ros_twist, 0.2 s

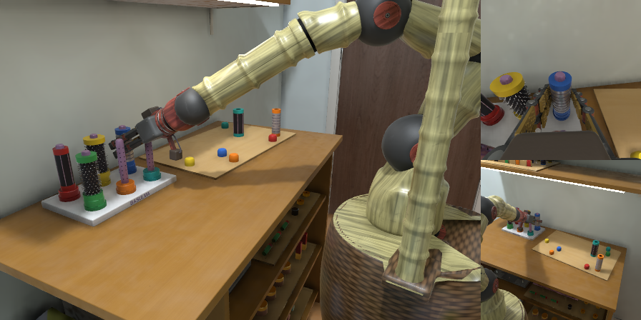R 687 260 94, 88 7 -48, 9 -100 1, 43. Camera -102 790 390, 57 -74 -36, -80 -60 -1

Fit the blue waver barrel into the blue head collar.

twist: {linear: {x: 0.000, y: 0.000, z: 0.000}, angular: {x: 0.00, y: 0.00, z: 0.00}}
gripper: {position: 0.054}
